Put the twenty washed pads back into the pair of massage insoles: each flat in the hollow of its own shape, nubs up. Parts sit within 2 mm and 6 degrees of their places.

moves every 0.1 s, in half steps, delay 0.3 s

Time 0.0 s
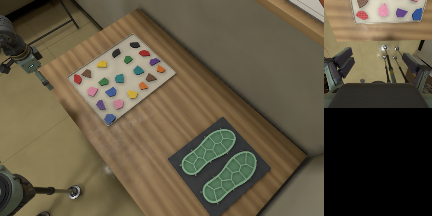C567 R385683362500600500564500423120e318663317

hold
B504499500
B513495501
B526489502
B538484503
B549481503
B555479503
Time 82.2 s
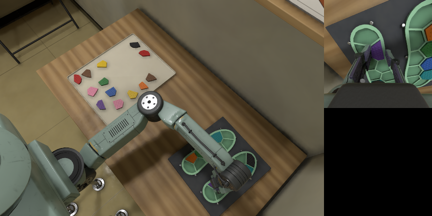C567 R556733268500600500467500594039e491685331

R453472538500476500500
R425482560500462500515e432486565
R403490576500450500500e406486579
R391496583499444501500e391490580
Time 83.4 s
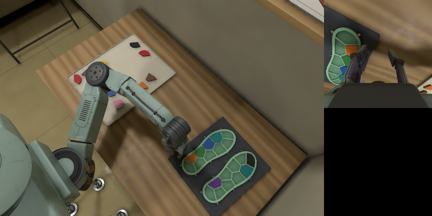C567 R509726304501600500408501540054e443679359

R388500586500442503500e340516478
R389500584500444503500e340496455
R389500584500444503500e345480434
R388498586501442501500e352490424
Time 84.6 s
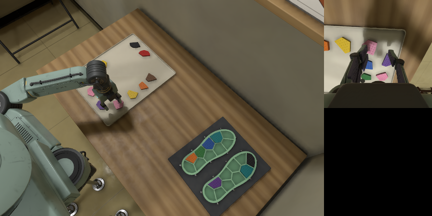C567 R437726359500600500436500423054e353680327

R428520558501464501500e483508474
R450522541501474501500
R473516524501486501500
R487508513501494501500
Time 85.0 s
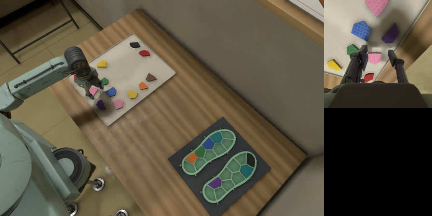C567 R417729373500600499465500406054e347681319

hold
R499502501500498500500
hold
hold
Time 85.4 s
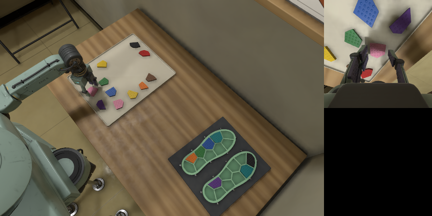C567 R414731376500600500472500404054e346683318

hold
R500508500
R501516499
R501522499
R500520500
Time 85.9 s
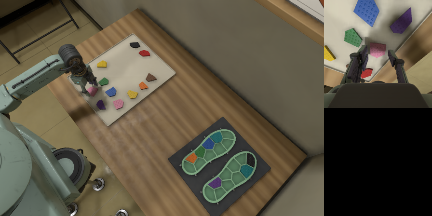C567 R413731376500600500472500404054e346683318

R500514500
R500508500
hold
hold
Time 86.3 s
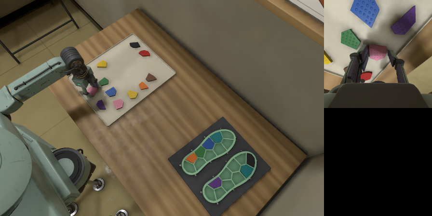C567 R414735376500600500472500404054e346685318

R500500500500502500484
hold
hold
hold
hold
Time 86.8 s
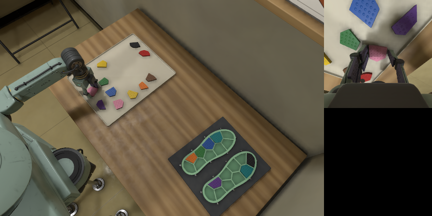C567 R414736376500600500472500404054e346686318

hold
hold
R500500500500500500490
hold
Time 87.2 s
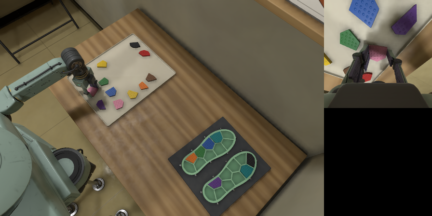C567 R414736376500600500471500404046e346686318

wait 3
R500490500
R503478500
R510462496e507472501
R523454489500502500500
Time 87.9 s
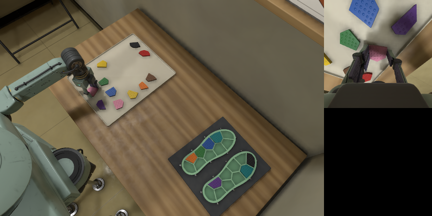C567 R414736376500600500471500404046e346685318

R552458473500506500500
R584472460500512500500e529476536
R606488448500514500500e539476548
R618496443500516500500e552474558
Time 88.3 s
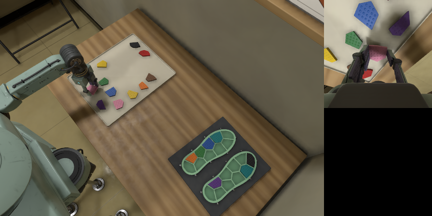C567 R417728375500600500470500404046e348680320

R619500441499516499500e560476564
R623500440499516499500e573476568
R619500441499514499500e583476567
R619500441499514499500e593476566
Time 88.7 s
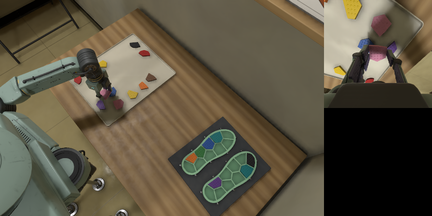C567 R439725364499600500460500408046e359674332

R622500441500516497500e601476563
R623500440500516497500e614504570
R619500441499516499500e621514566
R623500440499516499500e631504553
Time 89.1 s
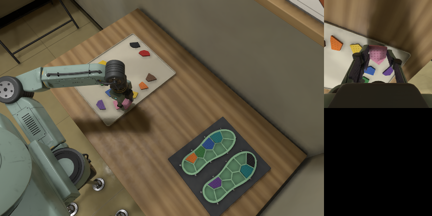C567 R461725353499600500452499412046e372670342

R622500441501516499500e633484532
R619500441501514499500e634506528
R622500441500514497500e641524524
R622502441499516499500e641520509
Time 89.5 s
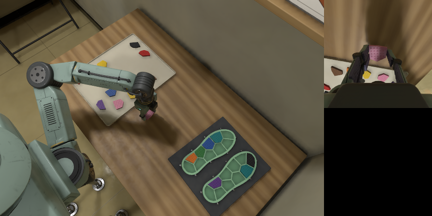C567 R487725340499600500442499419046e399670355

R622500441499516499500e637502491
R622500441500516497500e630498478
R623500443501516496500e626500468
R621500443501516499500e625504458
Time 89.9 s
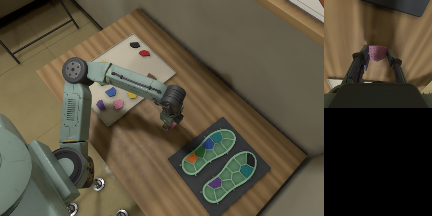C567 R512725328499600500433499425046e428671359

R613500447501514499500e613504453
R609500448500514497500e602508450
R591506458500512497500e585510452
R575510465500510497500e568512458
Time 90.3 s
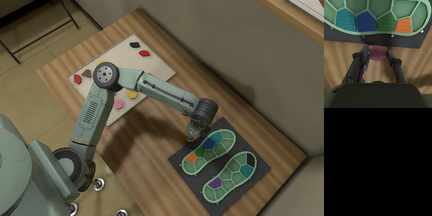C567 R541725313499600500424499435046e463672350

R557516475
R540516486501504499500
R523512494501504499500
R510508499
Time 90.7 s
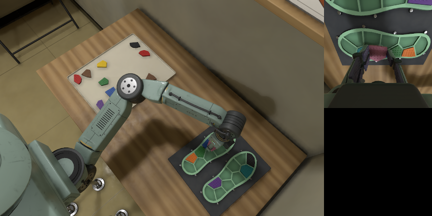C567 R559727304499600499419499441046e478674341

hold
hold
hold
hold
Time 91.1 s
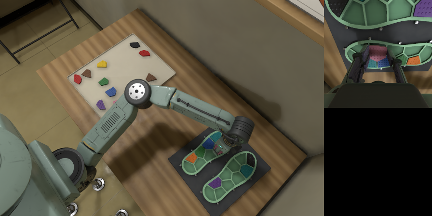C567 R563729303500600500418500443046e480676339

hold
R501504501
R503510500
R503514500
R500514500
R500512500
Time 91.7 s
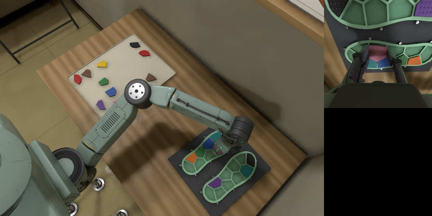C567 R563729303500600500418500442046e480676339

R500510500
R500508500
hold
hold
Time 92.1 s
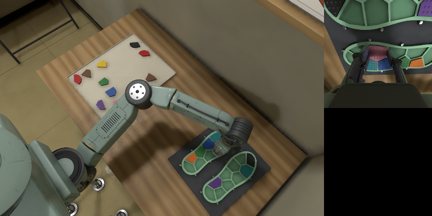C567 R563732303500600500418500442046e481678339

hold
hold
R500502500500500500510
R500502500500500500506
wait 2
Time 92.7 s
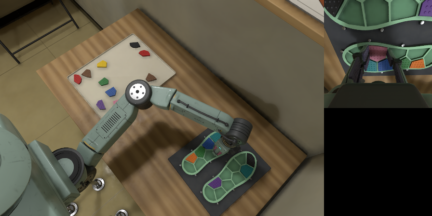C567 R563733303500600500418500442046e481678340

R500498500
R500492500
R496482504
R489470511500496500500e489478503
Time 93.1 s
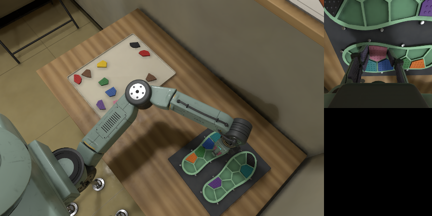C567 R563733303500600500418500443052e481678340

R470468530500486500500e465474518
R442476555500474500500e436478541
R416488577500466500500e409484556
R403494587500460500500e392486559
